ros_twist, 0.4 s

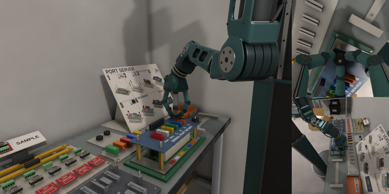R 54 -340 90, 0 1 -100, -47 88 1, 22, tips 0 -21 151, 16 9 151, -17 10 151. Base. Camera 415 270 320, -35 -91 -22, -93 37 -3

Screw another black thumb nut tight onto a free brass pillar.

twist: {linear: {x: 0.001, y: 0.001, z: 0.001}, angular: {x: 0.00, y: 0.00, z: 1.09}}
gripper: {position: 0.024}
thumb: {thumb_x: 0.000, thumb_y: -0.005, thumb_z: -0.002}
index: {index_x: 0.003, index_y: 0.002, index_z: 0.001}
middle: {middle_x: -0.003, middle_y: 0.003, middle_z: 0.000}
cmd_vel: {linear: {x: 0.000, y: 0.000}, angular: {z: 0.000}}
